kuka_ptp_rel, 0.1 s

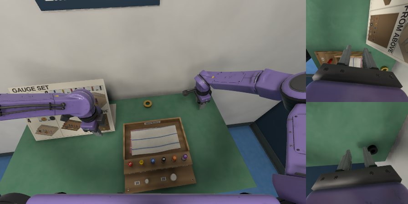R joints 104 30 42 79 83 69 -80, 578 -277 68, 4 -20 -98, 97 24 -1, 36. L joints 133 58 32 131 -66 -72 -12, 380 240 147, 0 0 -100, 100 -4 0, 36. Torso joints 804. Base. Head 0 54. Camera 123 0 710, 59 0 -81, 0 -100 0

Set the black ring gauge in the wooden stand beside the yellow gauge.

R: PTP_REL {A1 -1.84, A2 -1.31, A3 0.71, A4 -4.69, A5 1.27, A6 0.54, A7 -3.80}
L: PTP_REL {A1 0.05, A2 0.07, A3 -0.04, A4 0.06, A5 -0.04, A6 -0.02, A7 0.02}
